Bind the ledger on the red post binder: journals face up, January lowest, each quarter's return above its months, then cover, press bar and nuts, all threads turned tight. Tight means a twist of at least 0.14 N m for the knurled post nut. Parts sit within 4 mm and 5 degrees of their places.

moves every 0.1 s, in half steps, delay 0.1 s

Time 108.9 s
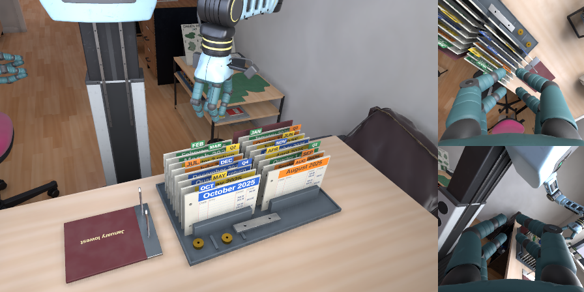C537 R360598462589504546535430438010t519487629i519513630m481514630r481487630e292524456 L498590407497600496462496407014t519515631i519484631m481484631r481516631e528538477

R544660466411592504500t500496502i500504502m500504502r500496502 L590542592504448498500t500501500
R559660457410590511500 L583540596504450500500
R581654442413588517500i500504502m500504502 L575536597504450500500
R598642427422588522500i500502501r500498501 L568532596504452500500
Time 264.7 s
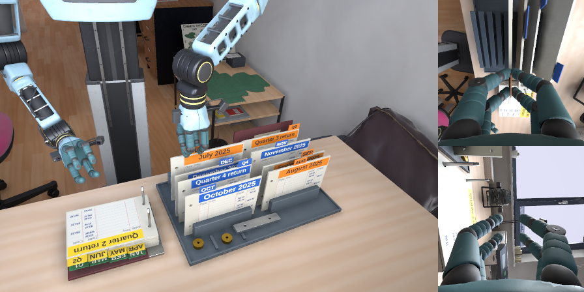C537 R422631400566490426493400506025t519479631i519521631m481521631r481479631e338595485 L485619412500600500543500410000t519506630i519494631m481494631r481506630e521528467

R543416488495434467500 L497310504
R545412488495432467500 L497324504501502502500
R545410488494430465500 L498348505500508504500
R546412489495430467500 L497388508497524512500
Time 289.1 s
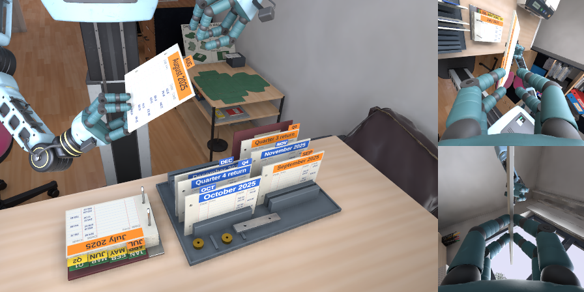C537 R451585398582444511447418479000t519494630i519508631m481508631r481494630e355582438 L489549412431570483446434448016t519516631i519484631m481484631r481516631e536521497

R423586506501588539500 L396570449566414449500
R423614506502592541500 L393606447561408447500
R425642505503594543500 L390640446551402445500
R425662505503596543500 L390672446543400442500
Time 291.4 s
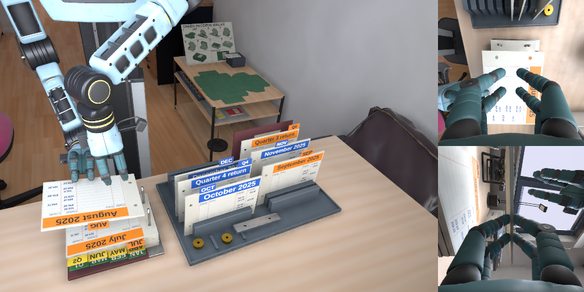C537 R419638396538491408509401514000t519494630i519508631m481508631r481494630e360596494 L443623388508600504539501408016t519516631i519484631m481484631r481516631e475534444

L501500502
hold
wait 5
R507500506
R515504508
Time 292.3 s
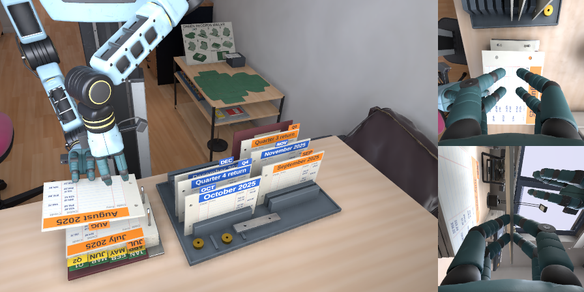C537 R419638396538491408509401514000t519494630i519508631m481508631r481494630e360596494 L443623387508600504539501408016t519516631i519484631m481484631r481516631e476534444

R527508514497502499500
R535510519
R533510518
R524508513
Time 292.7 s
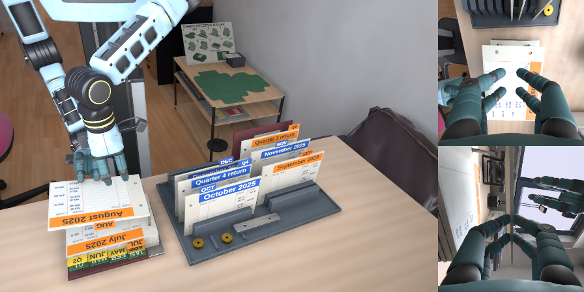C537 R423639397538490408509401515000t519494630i519508631m481508631r481494630e363596493 L443623387508600504539501408016t519516631i519484631m481484631r481516631e476534444

R512514507
R504520505
R501524502
R501522502
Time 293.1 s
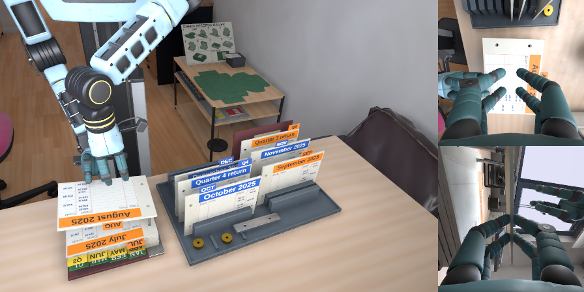C537 R426642399537490408509402515000t519494630i519508631m481508631r481494630e366596491 L443623388508600504539501408016t519516631i519484631m481484631r481516631e476534444

R501516502
R501508502
Rt500522487m499463470
hold
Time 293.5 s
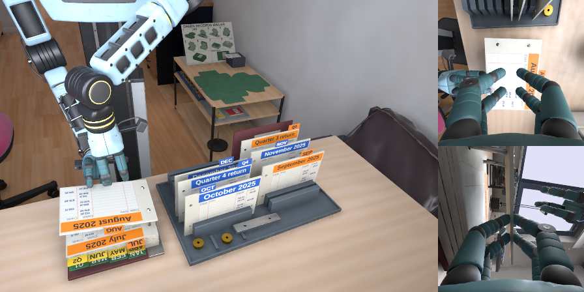C537 R426645399537490408509402515000t519494630i519508631m481508631r481494630e367596488 L443623387508600504539501408016t519516631i519484631m481484631r481516631e476534444

hold
R501502502 L502470504
R501508502501500502500 L507448506
R501516502504502503500e502500486 L527442511
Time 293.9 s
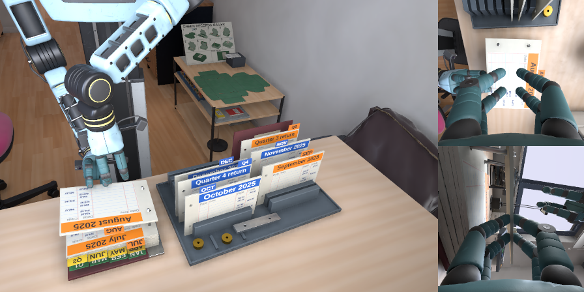C537 R426646399537490408509402515000t519494630i519508631m481508631r481494630e368596488 L443621387508600504539501408016t519516631i519484631m481484631r481516631e476534444

R501522502506502504500e500502482 L555456523498500501500
R502530504509502505500e501500479 L598474538
R501532502511500504500 L635488551499498503500
R503528501508500503500 L663494560e640474558
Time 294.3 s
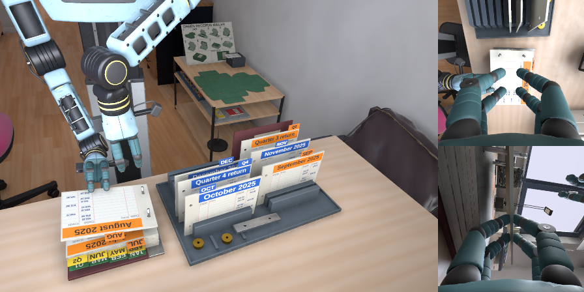C537 R426650399537494407511401511000t519494630i519508631m481508631r481494630e368597486 L453615391507600503539500408016t519516631i519484631m481484631r481516631e486525445

R501520502506500504500 L677498565499498503500e650494577
R501510502e500500487 L682498567499498503500e643504592
Re495502489 L683500568499498503500e633514603
L685500569499498503500e617520611
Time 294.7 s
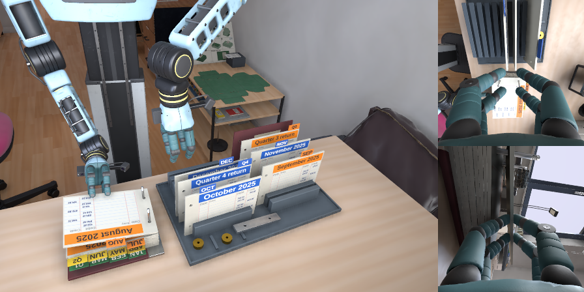C537 R426653398536498407513401507000t519494630i519508631m481508631r481493630e369596483 L482614401505600501540499408016t519516631i519484631m481484631r481516631e510522456

L685500569e598516613
L685500569501498502500
L685500567499498503500e566522606
L682500567499498503500e552524600
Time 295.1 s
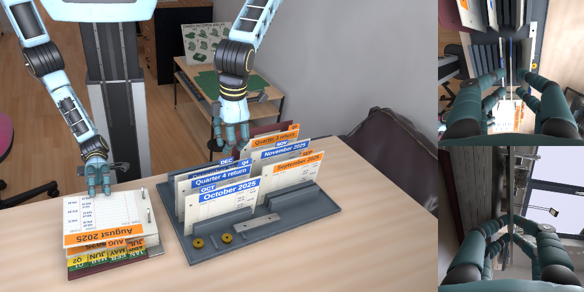C537 R426653398536498407513401507000t519494630i519508631m481508631r481493630e368597483 L512614411503600501541500409016t519516631i519484631m481484631r481516631e527525475

L685500567
L685502567498498501500
L679506566
L661518559498498501500
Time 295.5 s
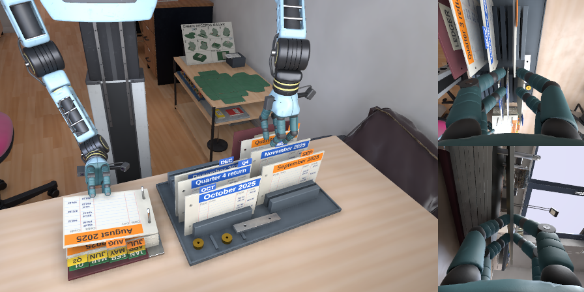C537 R426653398536498407513401507000t519494630i519508631m481508631r481493630e368597483 L543615422501600500542500409016t519516631i519484631m481484631r481516631e535528491

L634530549
L591538534500498500500
L554540521
L524530509
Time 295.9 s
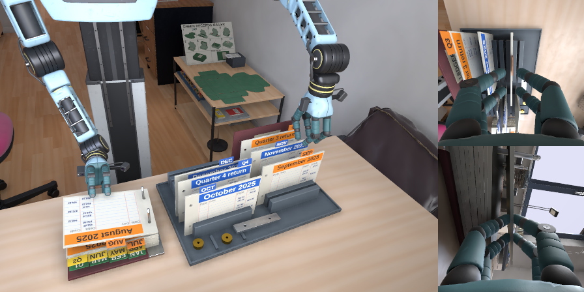C537 R426653398536498407513401507000t519494630i519508631m481508631r481493630e368597483 L563620429499600500542500409016t519516631i519484631m481484631r481516631e536532494

L508518503
hold
hold
hold
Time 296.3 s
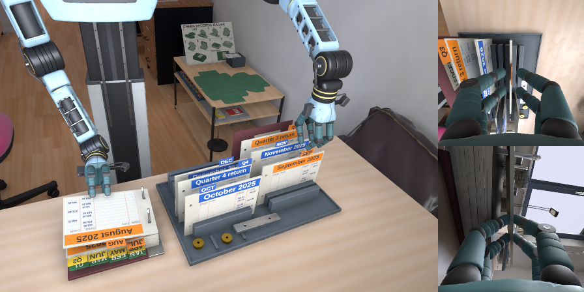C537 R426653398536498407513401507000t519494630i519508631m481508631r481493630e368597483 L566623430500600500543500410016t519516631i519484631m481484631r481516631e535534492

Rt501521488i499463471r499534474
hold
hold
hold
hold
L496498502
hold
L496498502
L496498502
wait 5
Rt500511495i500479488m500478487r500519489 L498508501t500498499i500503499m500504498r500497499
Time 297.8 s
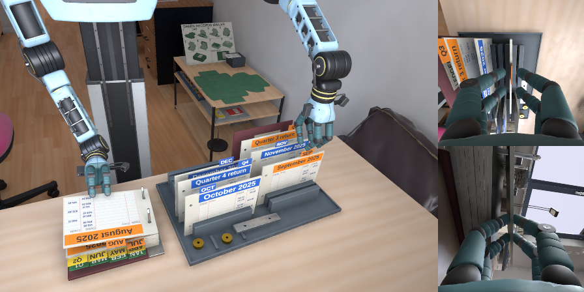C537 R426653398536498407513401507000t519494630i519508631m481508631r481493630e368597483 L565623430500600500543500410016t519516631i519484631m481484631r481516631e535534492

Rt500501500i500501500m500499500r500499500 L498518501t500489496i500516494m500517493r500484494
R497500504t500498500i500502500m500502500r500498500 L498534501t500497499i500504499m500505498r500496499
R493500503t500496500i500504500m500504500r500497500 L498544501t500490496i500516493m500516493r500484493
R475498508t500493500i500506500m500507500r500494500 L498540501t500502502i500496503m500495503r500504503
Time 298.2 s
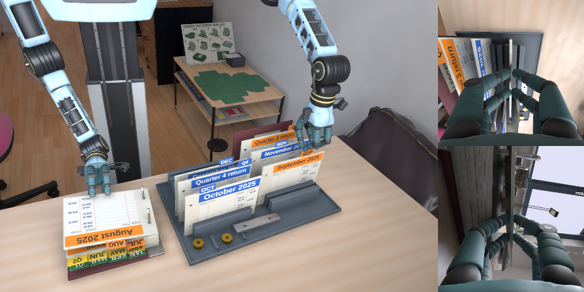C537 R426653399537498407513401507003t519492631i519511631m481510631r481491631e368597483 L565627430500600500543500410001t519510629i519492628m481493628r481508628e535535491

R454498511t500492500i500507500m500506500r500493500 L498528501t500496499i500506498m500506498r500493498
R438498514t500495501i500504500r500494500 L495520504t500500501i500501500m500502500r500497499
R434500514 Lt500499500i500503499m500503499r500495498
R446498512 Lt500499500i500503499m500504499r500495498
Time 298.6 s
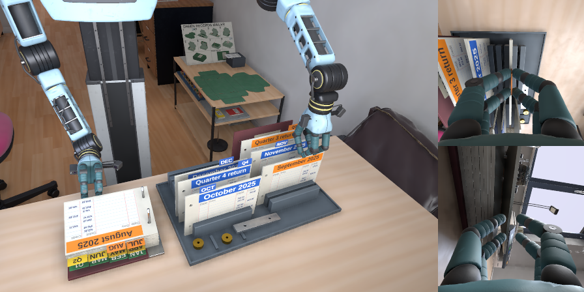C537 R419653400537498407513401507016t519484631i519517631m481516631r481483631e363597486 L565631430500600500543500410000t519509629i519494628m481494628r481508629e534538489

R464498508i500499500r500501500 Lt500498499i500505498m500505498r500494497
R482498504 Lt500497498i500506497m500507497r500492497
Rr500502500
Lt500498499i500505498m500506497r500493497
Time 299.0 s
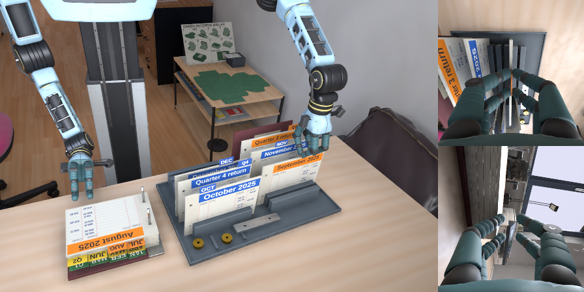C537 R413653401537498407513401507016t519484632i519516631m481516631r481483631e357597489 L565632430500600500543500410000t519508629i519494628m481494628r481508629e533538488

Li500506498m500507497r500492497
Lt500496499i500507497m500508496r500490496
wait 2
R498500501 Lt500497499i500506497m500507497r500492496
Lt500498499i500505498m500506498r500493497
Lt500499499i500504498m500505498r500494497
R498500501 Lm500504498r500495498
Li500503499
Lt500498499i500505498m500506497r500492497
R498500501 Lt500496498i500507496m500508496r500490495
Li500508496m500509496r500489495
R498490501t500495500i500505500m500505500r500495500 Lt500489495i500517490m500518490r500480489
R498470501 Lt500486493i500523486m500524485r500475484
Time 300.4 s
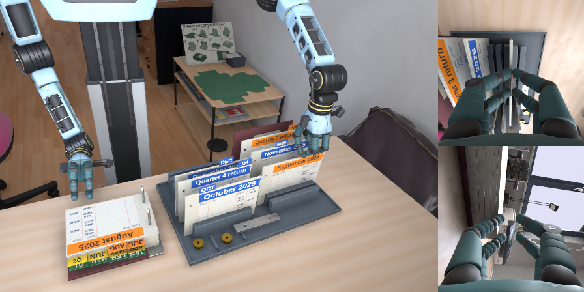C537 R413653401537498407513401507015t519484632i519516631m481516631r481484631e357597489 L565632430500600500543500410000t519508628i519494628m481494628r481508628e533538488

R498450501499498498500 Lt500485492i500523485m500524484r500474483
R502434499500494496500 Li500524484m500525483r500473482
R504434498499488494500 Lt500485492i500524484
R508446498498484492500 Lt500484491i500525482m500526481r500471480
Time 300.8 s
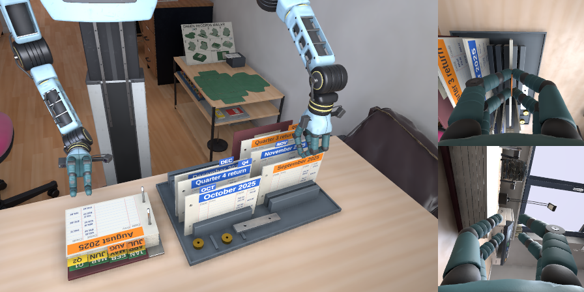C537 R414647401538498407512401507025t519479632i519520631m481521631r481479631e354597494 L565632430500600500543500410000t519507628i519495627m481495628r481507628e533538488

R514456496498478487500 L498498501i500526482m500527481
R518458496498472486500 L498494501t500483490i500527481m500528479r500470478
R522454494496466482500 L498474501
R526448494497460479500 L496444502
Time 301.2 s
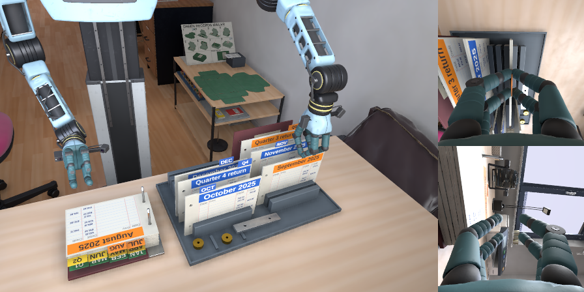C537 R416639401548495412506401508025t519479632i519521631m481521631r481479631e347596494 L565632430500600500543500410000t519507628i519495627m481495628r481507628e533538488

R531440494498452477500 L496402502e515454533
R534432493497446475500 L496360502e518442542
R538428491497440470500 L497328504e514438549
R541422489496436469500 L497312504e511444546
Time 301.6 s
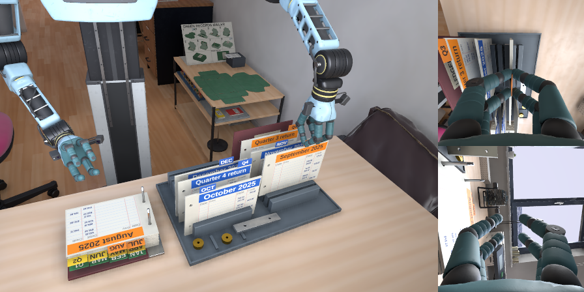C537 R422629400567487426491401509025t519479632i519521631m481521631r481479631e337595483 L565619430500600500543499410000t519507628i519495627m481495628r481507628e536532494

R543418488496432469500 L495314503e506452535
R545414488498430468500 L492332502501502502500e501458521
R545414488498430468500 L473368495500514509500
R545416488496430469500 L447408485495532518500
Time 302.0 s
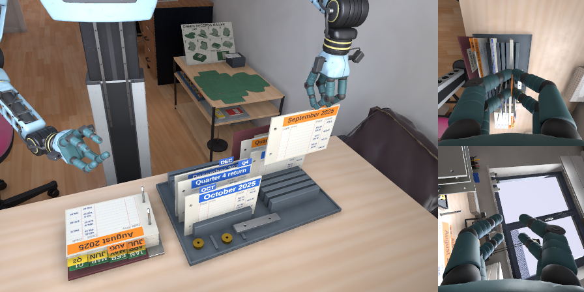C537 R430616399585472454471404504025t519479632i519521631m481521631r481479631e331591463 L565590430501600499542499409000t519507628i519495627m481495628r481507628e537524501

R545422488495434471500 L408446470488554530500
R541428489496440473500 L373472456479576541500
R539434493497446475500 L346484447469590548500m500529478r500469477
R534440493498454477500 L331482443460598550500
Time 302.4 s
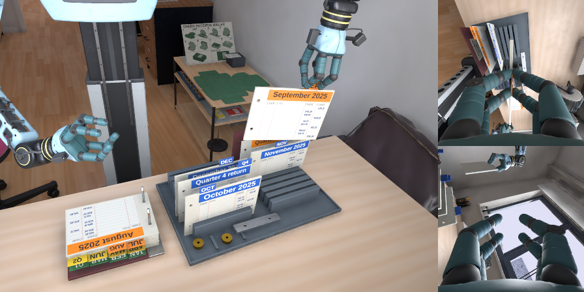C537 R437603397589456487455411492025t519479632i519521631m481521631r481479631e339585446 L553578425487599495518498402000t519507628i519495627m481495628r481507628e537521501

R529448495498460481500 L322472443451598550500
R525454497497466484500 L320460442442598550500
R519462498498472487500 L319448440433594550500e493508466
R515470499499478489500 L319440440426588549500e491508462
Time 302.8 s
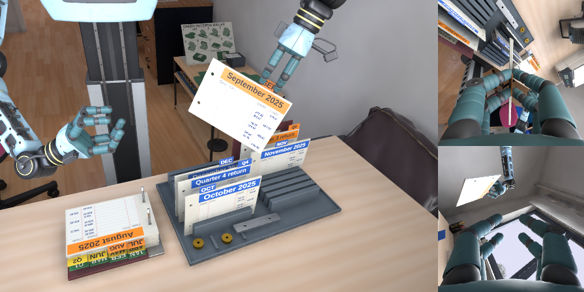C537 R443594396584446509449416481025t519479632i519521631m481521631r481479631e352581438 L525574415456589488468472409000t519507628i519496627m481495628r481507628e537523498

R511478499500484491500 L329438442421578544500
R504484500499490494500 L343444448424566540500
R501490502 L374458458436550533500
R499494503 L411470471454532524500
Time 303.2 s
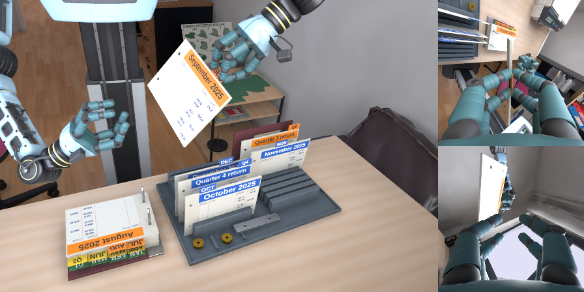C537 R445590396579442518447419475025t519479632i519521631m481521631r481479631e361579435 L497565405430569482446432451000t519507628i519496627m481495628r481507628e535525492

L446482484471518514500
hold
hold
hold
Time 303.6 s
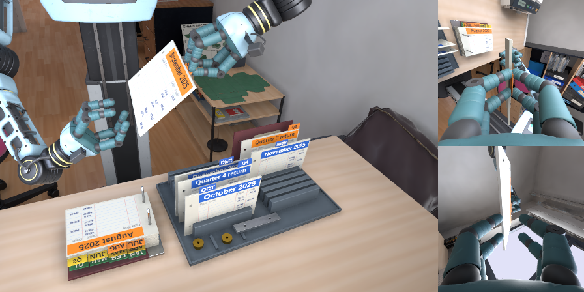C537 R445589396579442519446419475025t519479632i519521631m481521631r481479631e361579435 L485561401421558480447419474000t519507628i519496627m481495628r481507628e534527489

L496498502499500503500
hold
hold
hold
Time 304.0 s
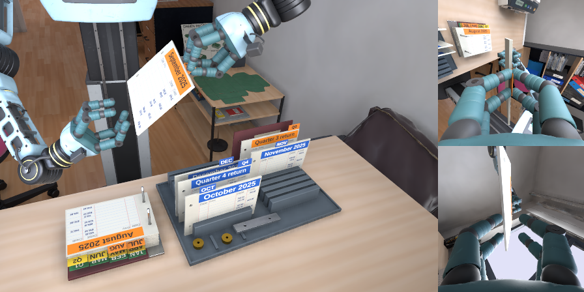C537 R446589396579442519446419475025t519479632i519521631m481521631r481479631e361579435 L485561401420557480448418475000t519507628i519496627m481495628r481507628e534527489

hold
hold
R495496504
hold
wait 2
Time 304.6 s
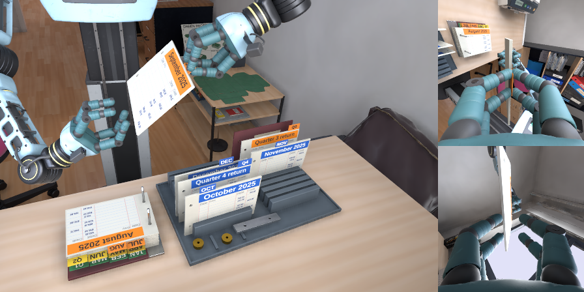C537 R445589396579442519446419475025t519479632i519521631m481521631r481479631e361579435 L485561401420557480448418475000t519507628i519496627m481495628r481507628e534527489

hold
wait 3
R511500504501500493500t500506500i500495500m500494500r500505500
R526502508501500488500
R542494513501500484500t500506500i500495500m500494500r500505500
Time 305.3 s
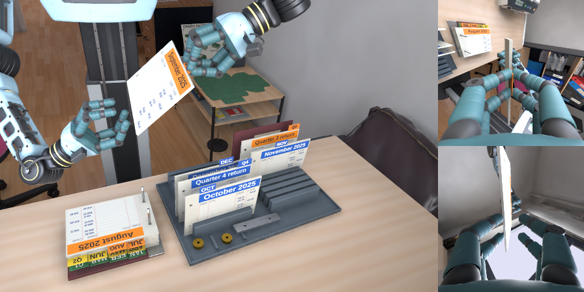C537 R446589396578440519445420475021t519482632i519519631m481519631r481481631e362579435 L485561401420557480448418475000t519507628i519496627m481495628r481507628e534527489

R549484519500500487500t500506500i500495500m500494500r500506500e628466517
R542480518500500491500t500506500i500495500m500494500r500505500
R525484515t500506500i500495500m500494500r500505500
R509490509501500497500t500506500i500495500m500494500r500506500 L495498503
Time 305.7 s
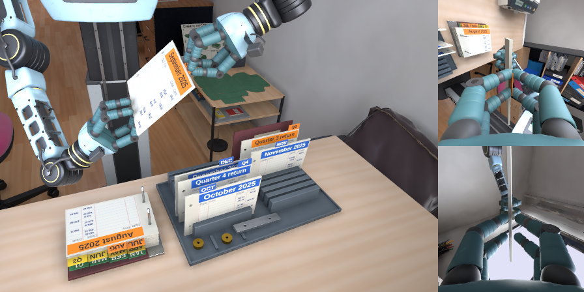C537 R454588398574435519440424475008t519489632i519513631m481512631r481487631e380575437 L486561401420557480448418475000t519507628i519496627m481495628r481507628e534527489

Rt500506500i500495500m500494500r500506500
R497494504t500501499i500495500m500499499r500506500
Rt500503498i500498499m500497498r500502499
Rt500513494i500484492m500482491r500515492 Lt500484491r500468476
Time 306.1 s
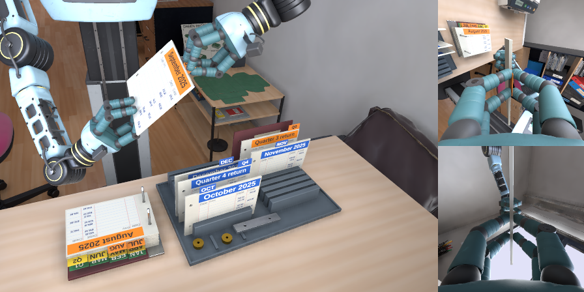C537 R454587398573434518439425475002t519492632i519510632m481510632r481492632e383574438 L485561401420557480448418475000t519507628i519496627m481495628r481507628e534527489

Rt500522488i500471482m500468481r500528482
Rt500527482i500463472m500461471r500536472
Rt499526483r500535474
Ri500464473
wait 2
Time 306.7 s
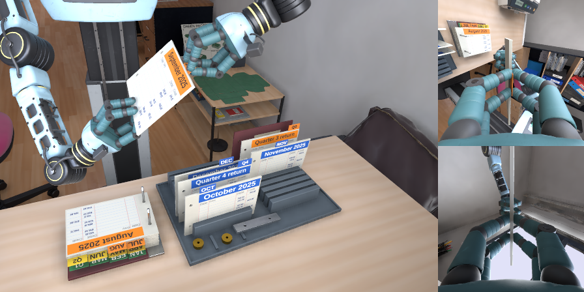C537 R455587398573434518439425475000t519494631i519508631m481508631r481494630e383574438 L485561401420557480448418475000t519508628i519496627m481495628r481507628e534527489

Lt500492496i500514492m500516490r500482490
L499498503t500500499i500501500m500501500r500501500
L502494504t500502500i500498500m500498500r500502500
L509490505t500502500i500498500m500498500r500502500
L527476510
Re490504498 L544460514504498498500
R495498503500502500500 L544446514516490492500t500499500
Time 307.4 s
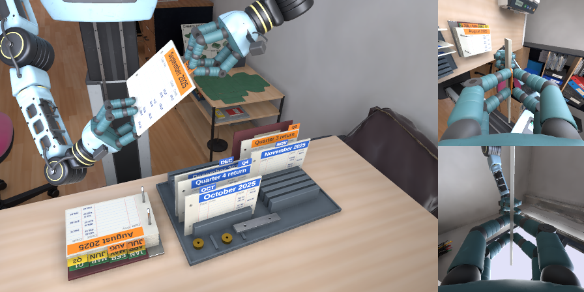C537 R455587398573434518439425474000t519494631i519508631m481508631r481494630e383574438 L487560401420557480448418475001t519510628i519493628m481492628r481510629e534527489

R492498502501506502500 L527442511531482485500t500501501i500497501m500497501r500502501
R480502500502518508500 L496450502544468477500t500503502i500494502m500494502r500504501
R468504502502530514500 L471460494554458470500t500505502i500493503m500493503r500505502
R449516504502546523500 L442484485563446464500i500494502m500494502e472440456
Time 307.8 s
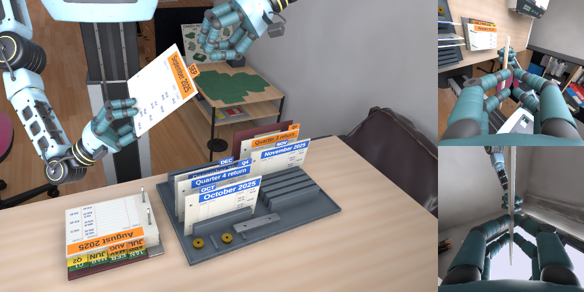C537 R455587398575435515439424476000t519494630i519508631m481508631r481494630e374578437 L493552403426564481446426459004t519511629i519491628m481491629r481511629e534523490

R435534507504564531500 L416514478568432457500t500503501r500503501
R424564507504580540500 L399554473568420452500i500497501m500497501
R419592507505588544500t500525485i500464472 L388590469564412448500
R418620505504592547500 L383628467556406445500
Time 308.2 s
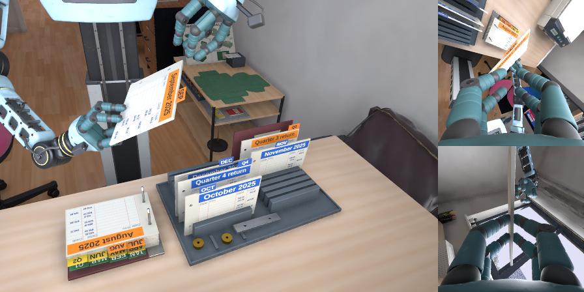C537 R446593397584447488446416493000t519494630i519508631m481508631r481494630e346586445 L482553399448585488455461420013t519515631i519485630m481485631r481515631e529513481

R420642505504594547500 L380660466548402442500r500501500e375474371
R420652505506594546500 L380694466537402443500e346504363
R422650504507594548500 L381724468526406443500e319544365
R425634505508590545500 L386734470516422450500
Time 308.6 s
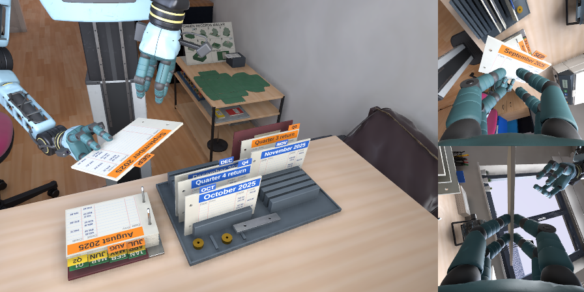C537 R434614396577469444471405513000t519494630i519508631m481508631r481494630e339594468 L464578394482598498498497400015t519515631i519484631m481484631r481516631e510508461

R432612506507584543500 L395722474509442463500
R445584506507568534500e570502573 L412682482502464477500e361638451
R464556508505548524500e565500549 L438628490498480487500e408610479
R478532506504528514500 L463576497
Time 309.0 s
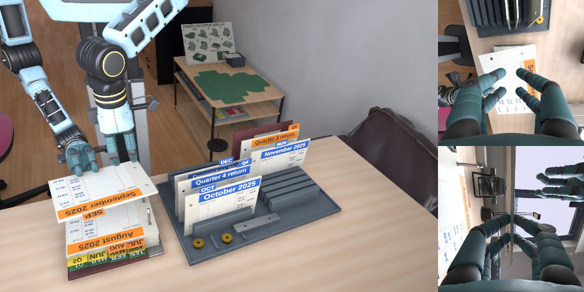C537 R422634396549486414501401517000t519494630i519508631m481508631r481494630e351597487 L447613388506600505535502406015t519515631i519484631m481484631r481516631e482525444

L483538501
hold
hold
hold
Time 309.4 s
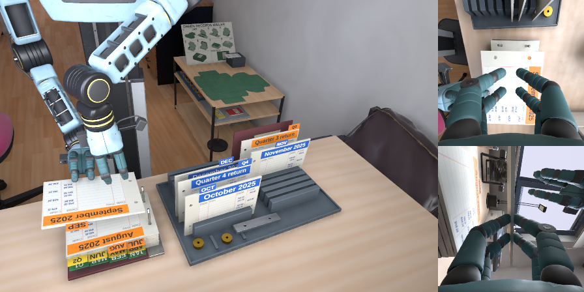C537 R419638396539490408509401514000t519494630i519508631m481508631r481494630e356597491 L443623388508600504539501408015t519515631i519484631m481484631r481516631e475534443

L499500503
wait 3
R501498502
R503498501t500524485i500463471 L502500504
R504498500
hold
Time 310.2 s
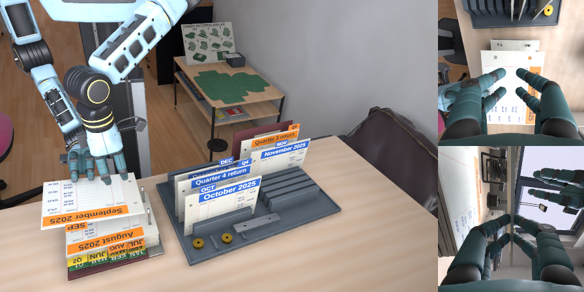C537 R419638396538490408509401514000t519494630i519508631m481508631r481494630e356597491 L443623388508600504539500408015t519515631i519484631m481484631r481516631e475534443

hold
hold
L501498502
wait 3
R507500506498502501500
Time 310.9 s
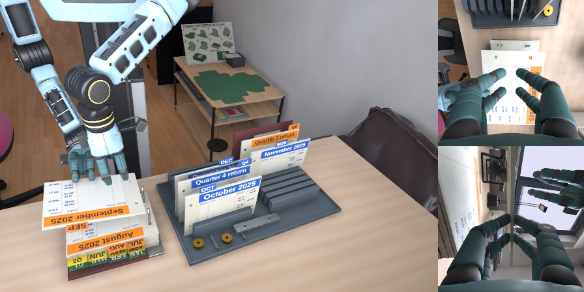C537 R419638396538490408509401514000t519494630i519508631m481508631r481494630e356597491 L443623388508600504539501408015t519515631i519484631m481484631r481516631e475534443

R515502508501502502500
R528506513502502504500
R535508514503502505500
R533510513
